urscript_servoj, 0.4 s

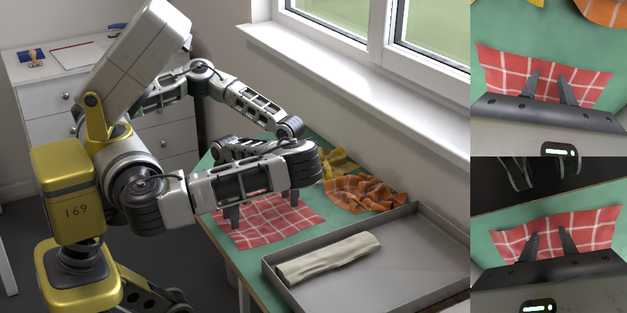R joints 98 16 -108 118 90 -72 102, 306 -13 13, 0 0 -100, 1 100 0, 40. L joints 99 5 -114 73 106 -70 -117, 486 -6 13, 0 0 -100, 0 -100 0, 37. Torso joints 301. Base. Camera -151 -1078 875, 35 79 -50, 90 -44 -5
servoj([1.7151, 0.2786, -1.8921, 2.0641, 1.5629, -1.2585, 1.7727]) # right
rq_move(163) # right
servoj([1.7223, 0.0878, -1.9919, 1.2722, 1.8488, -1.2302, -2.0384]) # left
rq_move(169) # left
set_torso([0.301])
set_base([0.000, 0.000, 0.0000])

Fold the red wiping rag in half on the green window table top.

servoj([1.7119, 0.2791, -1.8966, 2.0647, 1.5567, -1.2549, 1.7739]) # right
rq_move(177) # right
servoj([1.7196, 0.0868, -1.9935, 1.2717, 1.8453, -1.2277, -2.0400]) # left
rq_move(177) # left
set_base([0.000, 0.000, -0.0003])
